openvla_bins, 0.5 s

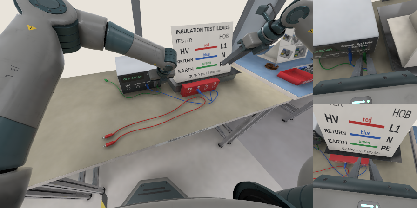R 372 -221 546, -16 18 97, 95 -22 20, 30. L 4 -125 672, -17 20 96, 95 -22 21, 13. Base. Camera 453, 0 -68 -73

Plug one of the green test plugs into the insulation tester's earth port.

128 128 128 128 128 128 59 125 124 132 128 128 128 0 128 128 128
